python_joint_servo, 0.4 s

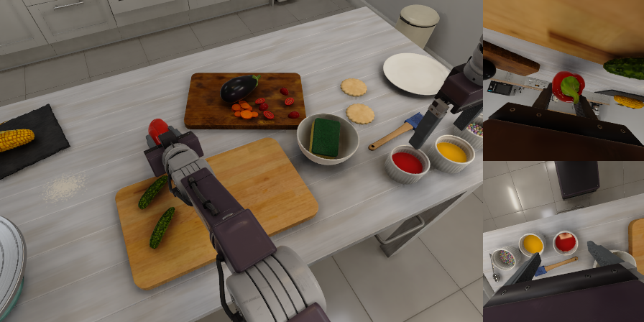R joints 9 36 68 0 76 -9, 506 -255 158, 0 0 -100, 0 100 0, 110. L joints 6 77 40 2 -1 -2, 818 271 68, 89 10 -44, -11 99 0, 46. Torso joints 632. Camera 293 278 643, 53 -22 -82, -40 -91 -2
right.servo_j([0.151, 0.634, 1.181, -0.001, 1.327, -0.150])
right.gripper.move(0.110)
left.servo_j([0.110, 1.345, 0.698, 0.035, -0.019, -0.031])
left.gripper.move(0.046)
torso.move(0.632)

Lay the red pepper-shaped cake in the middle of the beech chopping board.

right.servo_j([0.151, 0.633, 1.182, 0.000, 1.325, -0.151])
left.servo_j([0.111, 1.277, 0.747, 0.035, 0.000, -0.032])
left.gripper.move(0.044)
